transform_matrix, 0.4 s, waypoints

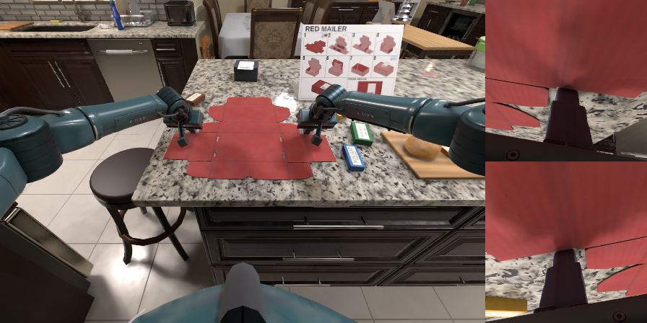R 718 -226 931, 56 0 -83, 0 100 0, 0. L 726 178 931, 60 -4 -80, 8 100 2, 0. Base. Head 0 43. Camera 112 0 1348, 73 0 -68, 0 -100 0
right matrix: -0.830 0.001 0.558 0.718 0.002 1.000 0.000 -0.226 -0.558 0.001 -0.830 0.931; gripper: 0.000
left matrix: -0.797 0.083 0.598 0.726 0.077 0.996 -0.036 0.178 -0.599 0.018 -0.800 0.931; gripper: 0.000
base: 0.000 0.000 0.000
head: 0.000 0.751

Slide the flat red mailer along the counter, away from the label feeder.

right matrix: -0.942 -0.020 0.334 0.666 -0.018 1.000 0.009 -0.215 -0.334 0.003 -0.943 0.921
left matrix: -0.931 0.081 0.357 0.674 0.080 0.997 -0.018 0.186 -0.357 0.012 -0.934 0.920
base: 0.000 0.000 0.001
head: 0.000 0.745
